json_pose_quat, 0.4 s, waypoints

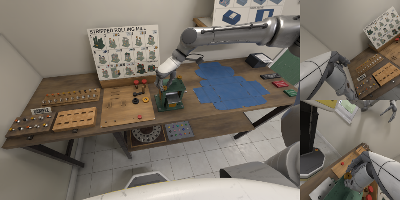R 538 -153 177, 0 -1 -100, -28 96 -1, 16, tips 16 34 134, 26 67 135, 7 65 135, -11 44 66. L 435 517 445, 0 0 -100, -100 0 0, 104, tips 9 10 133, 25 -112 135, 6 -113 135, -11 -113 131. Base. Head -9 51. Camera 130 -10 602, 61 -10 -78, -16 -99 0
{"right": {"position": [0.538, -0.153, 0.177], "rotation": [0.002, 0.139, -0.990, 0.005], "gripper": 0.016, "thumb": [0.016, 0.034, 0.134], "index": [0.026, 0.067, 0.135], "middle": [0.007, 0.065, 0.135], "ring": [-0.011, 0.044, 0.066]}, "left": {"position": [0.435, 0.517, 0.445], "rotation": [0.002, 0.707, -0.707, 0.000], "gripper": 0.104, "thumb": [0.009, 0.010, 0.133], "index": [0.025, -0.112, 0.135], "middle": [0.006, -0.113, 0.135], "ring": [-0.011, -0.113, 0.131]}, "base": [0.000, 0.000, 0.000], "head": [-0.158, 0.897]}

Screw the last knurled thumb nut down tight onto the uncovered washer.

{"right": {"position": [0.536, -0.154, 0.176], "rotation": [0.001, -0.205, -0.979, 0.001], "gripper": 0.001, "thumb": [0.017, 0.055, 0.127], "index": [0.024, 0.055, 0.131], "middle": [0.006, 0.057, 0.131], "ring": [-0.011, 0.045, 0.061]}}
